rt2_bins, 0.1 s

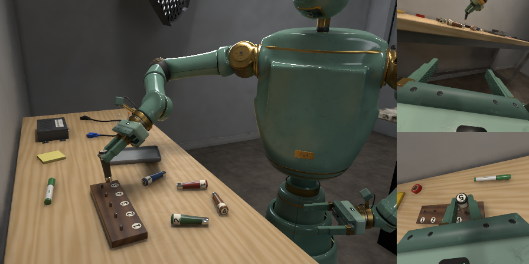R 527 -488 977, 77 -34 -55, -48 -87 -13, 24. L 298 58 796, 38 -92 -7, -92 -38 -3, 110. Camera 1162 51 1314, -88 -37 -31, -39 92 2

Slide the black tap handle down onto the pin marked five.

0 128 125 128 118 129 131 211 128 128 128 128 128 128 0
